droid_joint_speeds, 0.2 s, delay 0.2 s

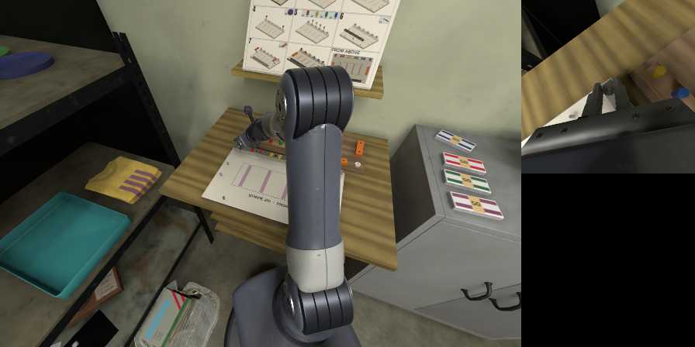R joints 6 38 88 61 30 94, 646 39 61, 60 37 -71, 53 -85 0, 21. Torso joints 379. Base. Camera 16 131 601, 63 -18 -76, -28 -96 0

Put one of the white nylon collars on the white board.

[0.00, 0.00, 0.00, 0.01, 0.00, -0.01, 1.00, 0.000, 0.000, 0.000, 0.00]
